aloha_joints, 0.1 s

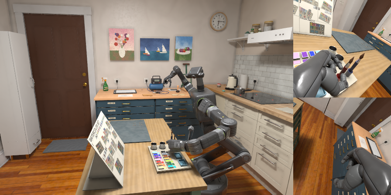R joints 152 87 -88 117 93 -108 39, 354 -419 284, 0 0 -100, 98 -19 0, 32, tips 15 14 124, 15 79 125, 7 44 74, -10 41 66, -22 39 59. L joints 126 106 -121 71 154 -82 -26, 337 541 64, -4 -87 -50, -100 6 -2, 5, tips 18 -32 106, 18 -59 108, 7 -45 66, -10 -42 58, -22 -41 53. Torso joints 165. Base. Camera 444 1613 632, 7 -97 -23, -100 -7 0
[2.191, 1.847, -2.108, 1.235, 2.691, -1.432, -0.457, 0.06, 0.018, -0.032, 0.106, 0.018, -0.059, 0.108, 0.007, -0.045, 0.066, -0.010, -0.042, 0.058, -0.022, -0.041, 0.053, 2.652, 1.519, -1.534, 2.050, 1.615, -1.885, 0.677, 0.33, 0.015, 0.014, 0.124, 0.015, 0.079, 0.125, 0.007, 0.044, 0.074, -0.010, 0.041, 0.066, -0.022, 0.039, 0.059, 0.165, 0.000, 0.000, 0.000]

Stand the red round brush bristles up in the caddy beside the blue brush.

[2.192, 1.847, -2.108, 1.235, 2.690, -1.432, -0.456, 0.18, 0.017, -0.022, 0.107, 0.017, -0.071, 0.108, 0.007, -0.044, 0.071, -0.010, -0.042, 0.060, -0.022, -0.041, 0.055, 2.652, 1.519, -1.535, 2.050, 1.615, -1.884, 0.676, 0.33, 0.015, 0.014, 0.124, 0.015, 0.079, 0.125, 0.007, 0.044, 0.074, -0.010, 0.041, 0.065, -0.021, 0.039, 0.059, 0.165, 0.000, 0.000, -0.001]
